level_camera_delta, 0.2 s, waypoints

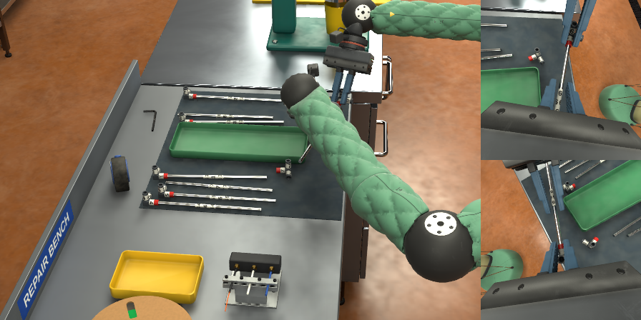R 194 1011 1592, -27 78 -56, -90 0 44, 12. L 151 1024 1505, 29 76 57, 89 -1 -45, 20. Camera 1990, -3 60 80, 100 5 0

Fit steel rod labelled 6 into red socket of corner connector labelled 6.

R500499500500500500488 L500500500500500500480
